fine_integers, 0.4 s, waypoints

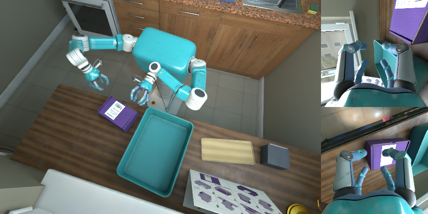R 497 -212 182, 4 37 -93, 78 57 26, 49, tips 0 -32 123, 31 0 123, 0 31 123, -32 0 123. L 506 36 198, 96 -11 -27, -27 -68 -68, 50, tips 0 31 123, 31 0 124, 0 -32 123, -32 0 123. Base. Camera 812 324 991, -38 -17 -91, -43 90 1
49713,-21182,18163,-12857,-26681,-5400,4949,0,-3163,12304,3137,0,12314,0,3126,12293,-3207,0,12298,50558,3572,19809,-20075,9646,-15934,4951,0,3138,12304,3121,0,12351,0,-3153,12279,-3152,0,12332,0,0,0

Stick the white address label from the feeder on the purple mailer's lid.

49747,-21202,18095,-12858,-26675,-5399,4954,0,-3233,12313,3140,0,12309,0,3054,12286,-3217,0,12308,50703,4931,23290,-20066,9648,-15940,4954,0,3146,12302,3133,0,12345,0,-3164,12273,-3204,0,12325,12,0,2
